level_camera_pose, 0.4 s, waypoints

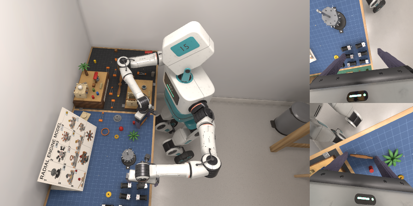R -28 1297 646, 0 100 0, -57 0 -82, 108. L -17 1145 202, 0 100 0, 99 0 -11, 128. Base. Camera 1314, 4 85 53, 100 -4 0
R493824412500600500443500418108 L496786301500600500599500489128 B500500500

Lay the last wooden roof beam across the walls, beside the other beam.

R493825412500600500443500418084 L496786301500600500599500487128
